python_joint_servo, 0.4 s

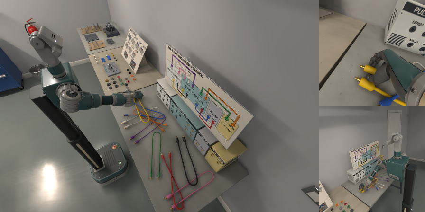R joints 64 -1 -119 66 -163 45 -50, 548 187 868, 7 37 -93, 99 -10 3, 31, tips 14 24 124, 23 70 125, 7 70 125, -10 40 66, -21 39 59. Torso joints 886. Base. Camera 222 -870 1979, 31 57 -76, 88 -48 1
arm.servo_j([1.116, -0.024, -2.084, 1.152, -2.847, 0.793, -0.864])
arm.gripper.move(0.031)
arm.move_thumb(0.014, 0.024, 0.124)
arm.move_index(0.023, 0.070, 0.125)
arm.move_middle(0.007, 0.070, 0.125)
arm.move_ring(-0.010, 0.040, 0.066)
arm.move_little(-0.021, 0.039, 0.059)
torso.move(0.886)
base.move(0.000, 0.000, 0.000)

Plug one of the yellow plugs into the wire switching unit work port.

arm.servo_j([1.108, -0.027, -2.086, 1.138, -2.852, 0.785, -0.863])
arm.gripper.move(0.028)
arm.move_thumb(0.015, 0.027, 0.124)
arm.move_index(0.023, 0.069, 0.125)
arm.move_middle(0.007, 0.067, 0.125)
arm.move_little(-0.021, 0.039, 0.060)
